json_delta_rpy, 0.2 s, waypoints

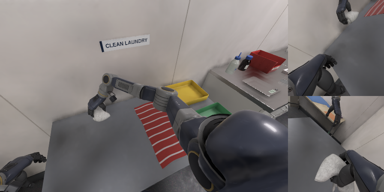R 601 -41 138, 0 2 -100, 5 100 2, 27, tips 16 24 124, 21 66 125, 4 66 125, -12 61 121, -28 62 110. L 448 270 137, 0 -1 -100, -91 42 0, 74, tips 15 -2 124, 22 -91 126, 4 -91 125, -13 -92 122, -27 -90 109. Base. Head -32 44. Camera 103 -44 706, 60 -38 -70, -53 -85 0

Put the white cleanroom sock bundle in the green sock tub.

{"right": {"position": {"x": -0.1, "y": 0.0, "z": 0.1}, "grip": 0.27, "thumb": {"thumb_x": 0.0, "thumb_y": 0.8, "thumb_z": -0.1}, "index": {"index_x": 0.0, "index_y": 0.3, "index_z": 0.5}, "middle": {"middle_x": 0.0, "middle_y": 0.6, "middle_z": -0.5}, "ring": {"ring_x": 0.0, "ring_y": -0.7, "ring_z": -0.2}, "little": {"little_x": 0.1, "little_y": -0.1, "little_z": 0.0}}, "left": {"rotation": {"roll": -0.1, "pitch": 0.0, "yaw": 0.0}, "thumb": {"thumb_x": 0.2, "thumb_y": 0.3, "thumb_z": 0.0}, "index": {"index_x": -0.1, "index_y": 0.7, "index_z": 0.0}, "middle": {"middle_x": 0.0, "middle_y": -0.2, "middle_z": 0.0}, "ring": {"ring_x": 0.0, "ring_y": -0.2, "ring_z": 0.0}, "little": {"little_x": -0.7, "little_y": -3.2, "little_z": -1.3}}, "base": {"forward": 0.0, "left": -4.1, "turn_left": -0.1}}
